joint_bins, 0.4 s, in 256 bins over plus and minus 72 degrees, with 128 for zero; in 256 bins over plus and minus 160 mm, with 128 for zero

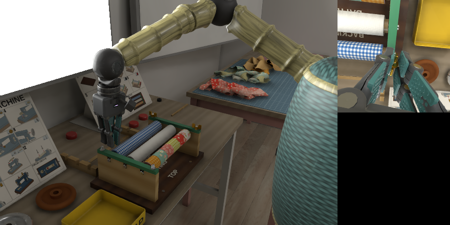R joints 119 -1 71 91 -60 -72 -93, 627 277 928, 0 1 -100, 8 100 1, 11. Torso joints 501. Base. Camera 19 851 1394, 52 -75 -41, -81 -58 4

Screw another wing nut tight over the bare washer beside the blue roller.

128 128 128 127 128 128 127 16 128 128 128 128
